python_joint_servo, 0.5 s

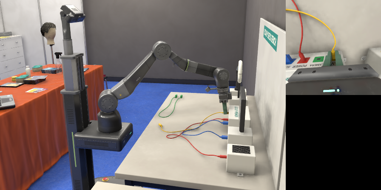R joints -17 55 51 -3 66 20, 739 135 853, 14 0 -99, 3 100 0, 11. Torso joints 350. Base. Camera 711 -1619 1472, -25 93 -28, 97 25 -3
arm.servo_j([-0.304, 0.958, 0.888, -0.046, 1.160, 0.347])
arm.gripper.move(0.011)
torso.move(0.350)
base.move(0.000, 0.000, 0.000)

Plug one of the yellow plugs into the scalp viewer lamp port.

arm.servo_j([-0.303, 0.954, 0.896, -0.048, 1.156, 0.347])
arm.gripper.move(0.029)
